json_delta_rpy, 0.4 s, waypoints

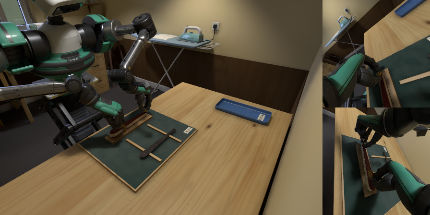R 470 -64 70, 0 0 -100, 64 77 0, 0, tips 15 41 124, 24 50 125, 7 50 126, -10 41 60, -22 40 55. L 471 107 66, 1 2 -100, 14 -99 -2, 14, tips 15 -32 124, 24 -61 125, 6 -60 125, -10 -40 66, -21 -39 60. Base. Camera 981 -398 508, -54 66 -52, 78 63 -1

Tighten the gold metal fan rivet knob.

{"right": {"position": {"x": 0.0, "y": -0.1, "z": -0.1}, "thumb": {"thumb_x": 0.1, "thumb_y": 3.8, "thumb_z": -1.0}, "index": {"index_x": 0.1, "index_y": -1.6, "index_z": -0.4}, "middle": {"middle_x": -0.4, "middle_y": -1.5, "middle_z": -0.7}, "ring": {"ring_x": -0.1, "ring_y": 0.1, "ring_z": -0.3}, "little": {"little_x": 0.3, "little_y": 0.0, "little_z": 0.0}}, "left": {"position": {"x": 0.2, "y": 0.1, "z": -0.4}, "rotation": {"roll": 0.0, "pitch": 0.3, "yaw": -6.2}, "grip": 0.00, "thumb": {"thumb_x": 1.9, "thumb_y": -16.0, "thumb_z": -4.9}, "index": {"index_x": -1.1, "index_y": 7.6, "index_z": -2.0}, "middle": {"middle_x": -1.0, "middle_y": 7.1, "middle_z": -3.1}, "ring": {"ring_x": 0.0, "ring_y": 0.0, "ring_z": -3.0}, "little": {"little_x": 0.5, "little_y": 0.0, "little_z": -2.6}}, "base": {"forward": -0.1, "left": 0.2, "turn_left": 0.0}}
